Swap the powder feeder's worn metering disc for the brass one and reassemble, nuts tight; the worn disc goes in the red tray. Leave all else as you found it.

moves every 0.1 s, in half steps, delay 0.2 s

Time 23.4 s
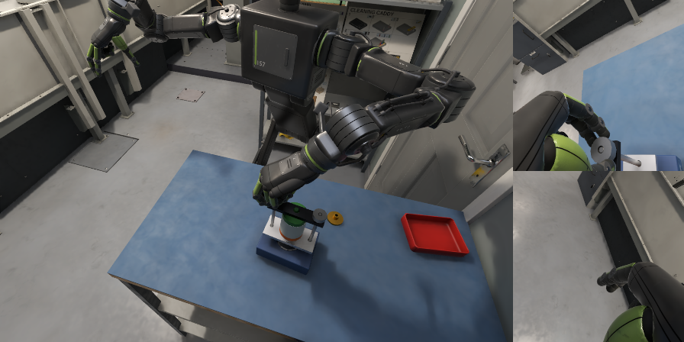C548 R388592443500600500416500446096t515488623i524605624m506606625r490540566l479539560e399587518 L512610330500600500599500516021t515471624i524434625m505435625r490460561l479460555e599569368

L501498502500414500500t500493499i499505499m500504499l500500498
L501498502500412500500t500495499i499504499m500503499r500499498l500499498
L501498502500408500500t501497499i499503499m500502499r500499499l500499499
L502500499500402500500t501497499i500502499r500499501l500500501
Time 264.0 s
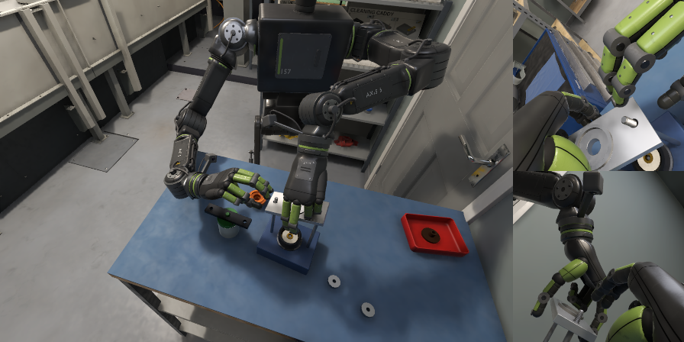C548 R502611331587530462526405486050t515514625i523580625m506579625r490540566l479539559e443631424 L524615325514599494539500592070t515496625i524411625m506411625r490460566l479461560e593561389

R435468551 L496486505492500481500
R429466555 L495484506491500480500
R430466554 L496486505491500480500
R446472545 L498486504492500481500
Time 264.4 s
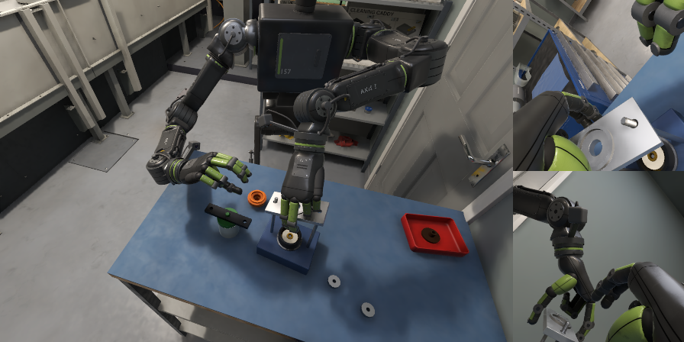C548 R489606339587530462526405486050t515514625i523580625m506579625r490540566l479539559e434629432 L523614325522597490539500592070t515496625i524411625m506411625r490460566l479461560e590559389

R464480533 L498488504492500486500
R484488516 L502494503496500491500
hold
hold
